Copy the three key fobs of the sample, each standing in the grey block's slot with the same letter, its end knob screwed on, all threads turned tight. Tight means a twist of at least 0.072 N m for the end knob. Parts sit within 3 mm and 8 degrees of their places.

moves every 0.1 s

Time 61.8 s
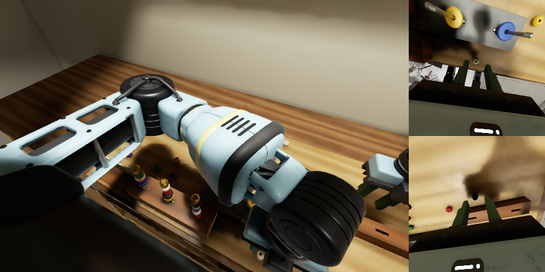C547 R597600292500600500589500455035e628539222 L531602266500600500589500455036e475549320

hold
hold
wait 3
L499508501
L498517501
L498521501
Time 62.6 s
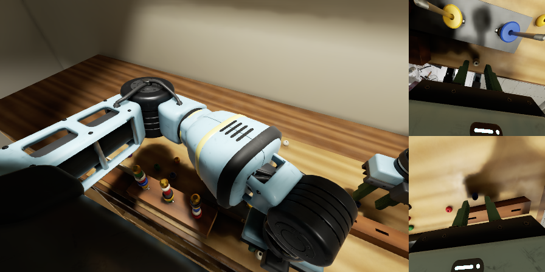C547 R597600292500600500589500455035e628539222 L531604266500600500589500455036e474552320

L499519501
L500514500
L500508500
L500503500
L500501500
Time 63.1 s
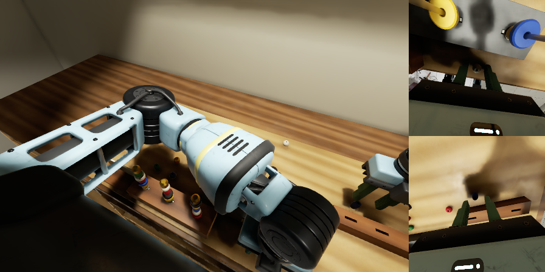C547 R597600292500600500589500455035e628539222 L530612266500600500589500455036e473555319

L500500500500500500479
hold
hold
L500500500500500500494
L500499500
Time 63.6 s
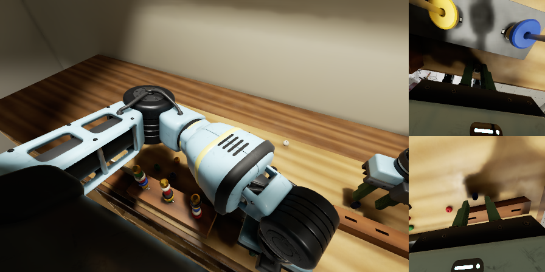C547 R597600292500600500589500455035e628539222 L530612266500600500589500455018e474555319

L500492500e501492501
L499483501
L496471507
L492463513
L487459521
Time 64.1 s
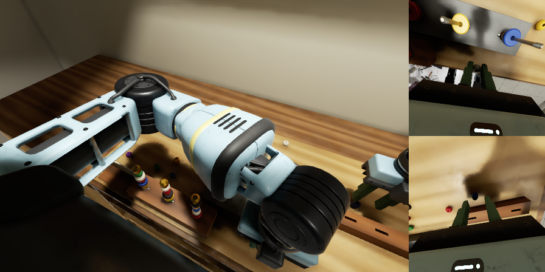C547 R597600292500600500589500455035e628539222 L529600269501600500589499455018e471548322

L482460528
L480463534
L478466536
L478471536
L479477535e465486506
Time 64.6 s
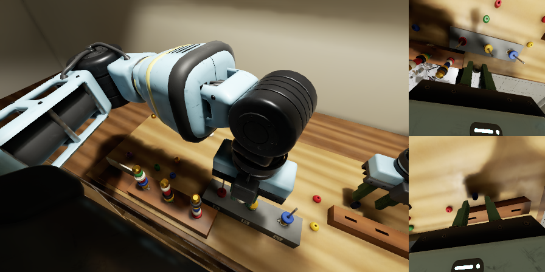C547 R597600292500600500589500455035e628539222 L518581287501600499589499455018e453538328

L483485529e470488504
L487491522e478494502
L492496514e487500501
L496500508
L498502503
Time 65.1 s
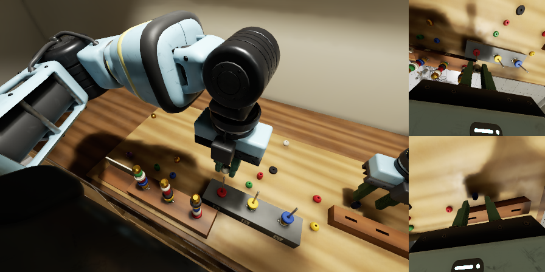C547 R597600292500600500589500455035e628539222 L512576298500600500589500455018e442536329

L500502501
hold
hold
hold
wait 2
R499509502 L500505497
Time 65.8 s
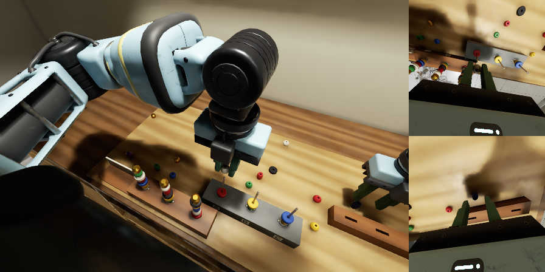C547 R597600292500600500589500455035e628539222 L512577298500600500589500455018e442536329

R498517503 L501510495
R498521502e498506504 L501511497
R499519501 L501509501
R500513500 L500507503
R500508500 L500507503
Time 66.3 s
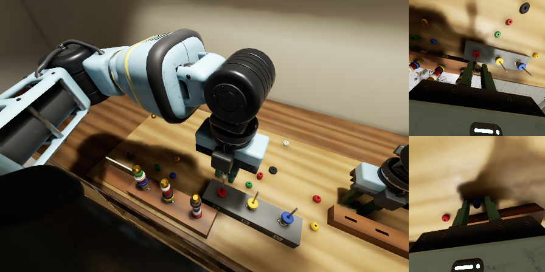C547 R596609293500600500589500455035e627543224 L512582298500600500589500455018e442539329

R500504500 L501505501
L500504500
hold
hold
hold
R500500500500500500475 L501513500
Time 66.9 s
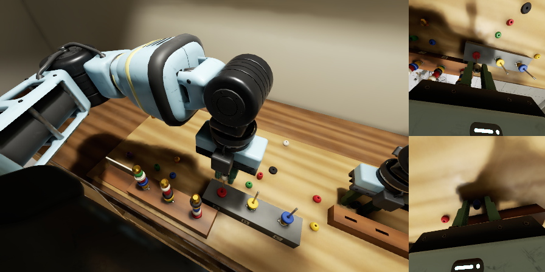C547 R596610293500600500589500455035e627543224 L512584298500600500589500455018e442540329

L501527500
L500533500
R500500500500500500493 L500531500
L500523500
L500514500501500500522
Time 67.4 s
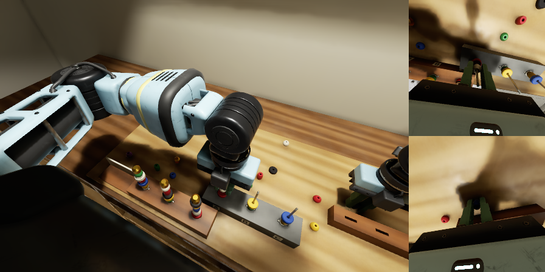C547 R596610293500600500589500455015e627543224 L512598297500600499589500455018e441548328

L500507500
R500499500 L500502500500500500500
R500493500 L500492500
R497484500 L500482500
R488476501 L500470500e501480502
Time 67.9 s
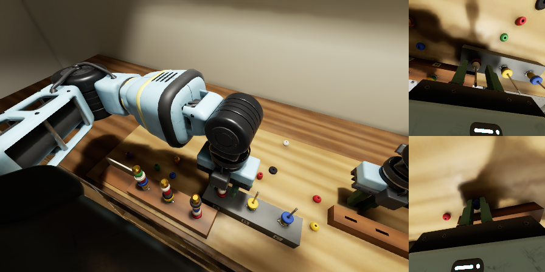C547 R595607293500600500589501455015e627542223 L512596297500600500589500455040e442547328

R478470502 L500461500
R467469502 L499460504
R459472503e490484519 L498466510
R454476503 L497479525
R453478503 L496492538
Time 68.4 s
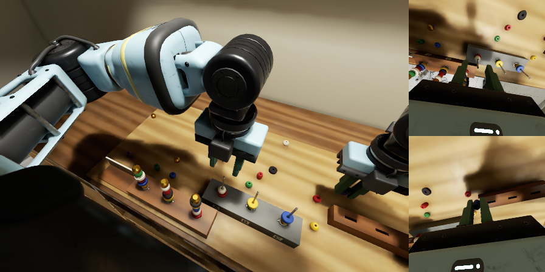C547 R577592294500600500589500455015e623535232 L512579303500600500589500455040e440537329

R452480504 L495504547
R450481504 L494512551
R450483503e475487529 L494518552
R450484503e473486528 L495521551
R450486503e470488528 L495523549
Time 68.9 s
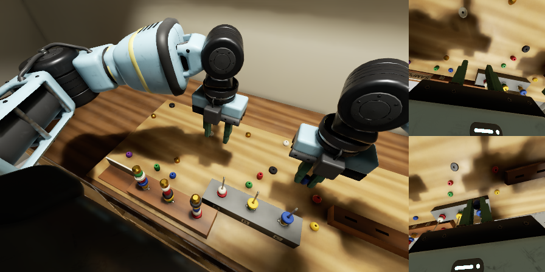C547 R551582296500600500589500455015e611529247 L509585330500600500589500455040e433541329

R450487503 L495526548
R449488503 L495526545
R449489503 L496526541
R453491503 L497521532e504505500
R458493503 L498517522
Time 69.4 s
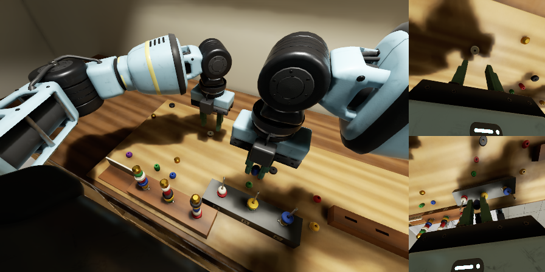C547 R524576297500600500589499455015e592524261 L506598352500600500589500455040e433546328

R466495502 L500511513
R475498501 L500508506500500500500
R485500501e489497504 L501504503
R492502500e494498502 L501502501
R497502500e497499501
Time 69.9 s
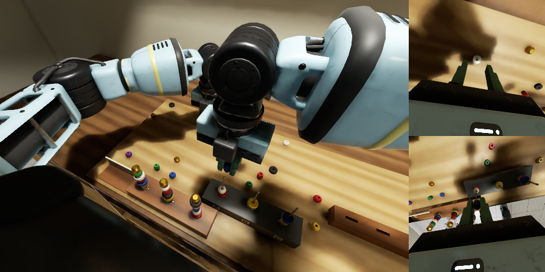C547 R512574298500600500589500455015e582522265 L506602356500600500589500455040e434547328

hold
hold
hold
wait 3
R498505498
R496510496
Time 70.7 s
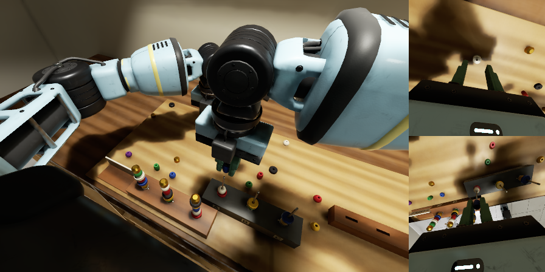C547 R511575297500600500589500455015e582523265 L506601356500600500589500455040e434547328

R497511497
R499509500
R501507502
R502507502
R502506501
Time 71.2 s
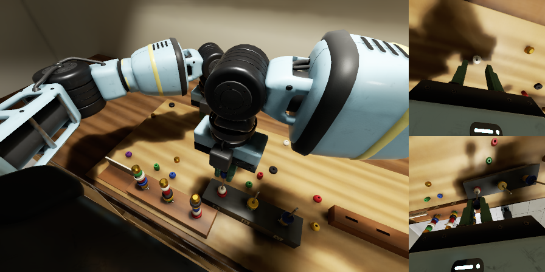C547 R511580297500600500589500455015e582525266 L506601356500600500589500455040e434547328

R500504500
hold
hold
hold
R500510499
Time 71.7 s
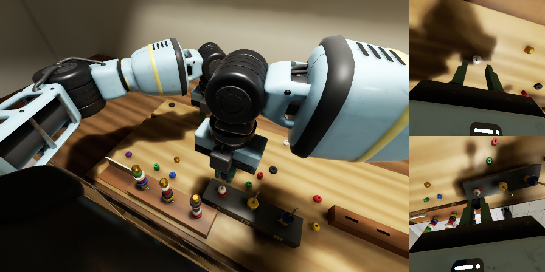C547 R511581297500600500589500455015e582526266 L506601356500600500589500455040e434547328

R500520499
R500525500
R500523501
R500518500
R500511500500500500525
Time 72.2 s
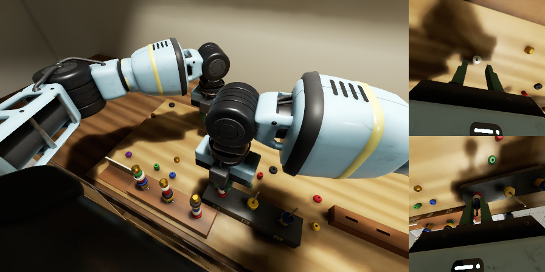C547 R511593297500600500589500455017e582532267 L506601356500600500589500455040e434547328

R501505500
R500501500
R500493500
R500484500e499487499
R500473500
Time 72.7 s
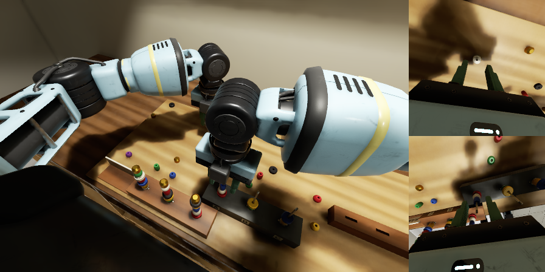C547 R511589297500600500589500455040e582531267 L506602356500600500589500455040e434548328

R501465501
R507468504
R516476508
R528490514
R536503519
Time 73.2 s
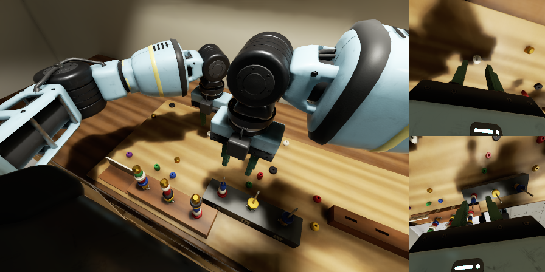C547 R518577301500600500589500455040e586525264 L506602356500600500589500455040e434547328

R541515521
R542521522e520512491
R542525521e517511492
R540527520
R536528518
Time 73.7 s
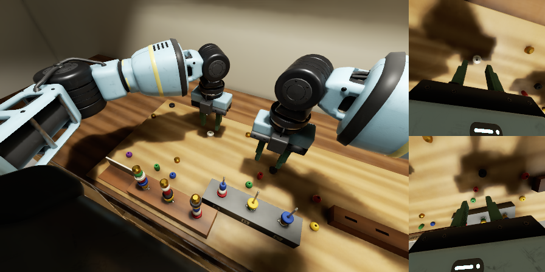C547 R542590313500600500589500455040e596532259 L506602356500600500589500455040e434547328

R531527517
R524522513
R516516508
R510511504
R505507502
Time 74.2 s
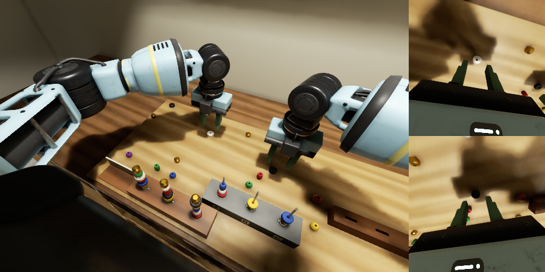C547 R551599318500600500589500455040e599538258 L506602356500600500589500455040e434547328

R502504501
R500502501
hold
hold
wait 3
R499509500
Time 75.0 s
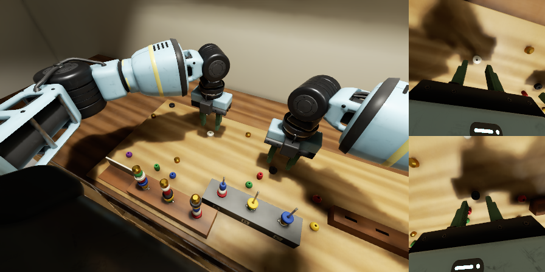C547 R552600319500600500589500455040e599539258 L506602356500600500589500455040e434547328

R499518501
R499521501
R499518500
R499513500
R500508500
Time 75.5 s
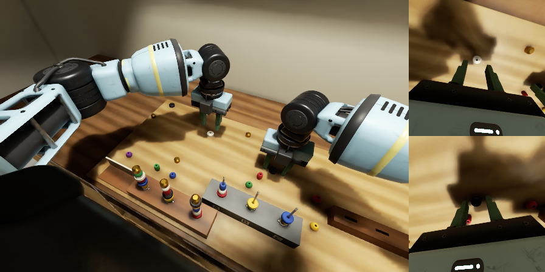C547 R551609319500600500589500455040e598544258 L506602356500600500589500455040e434547328

R500504500
hold
hold
R500500500500500500478
Re500496500
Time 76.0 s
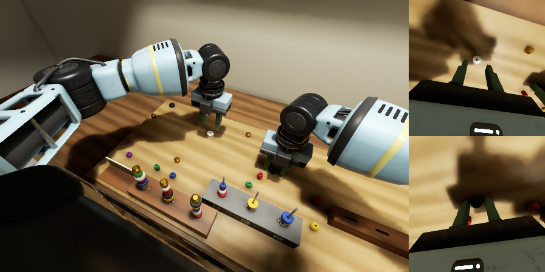C547 R551610319500600500589500455034e598545258 L506602356500600500589500455040e434547328

hold
hold
R500499500
R500492500500500500495
R498482498
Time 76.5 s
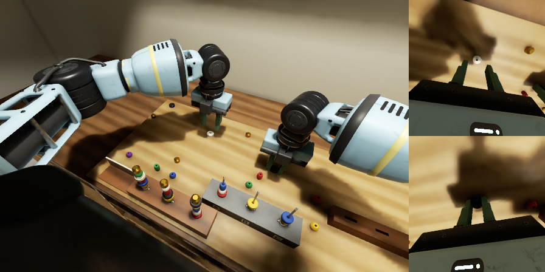C547 R551608319500600500589500455021e598543258 L506602356500600500589500455040e434547328

R495470494
R490461488
R484458480e504476497
R480459474e504475496
R476461470e502476496
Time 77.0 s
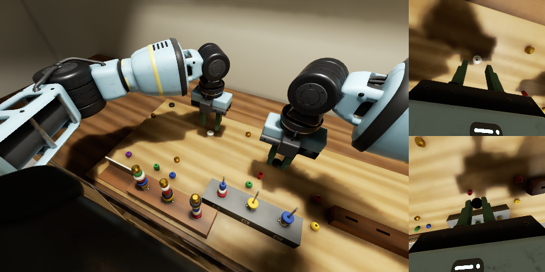C547 R543587309500600501589500455021e600532257 L506601356500600500589500455040e434547328

R474464467
R473470466
R474476467
R478482473
R484489480
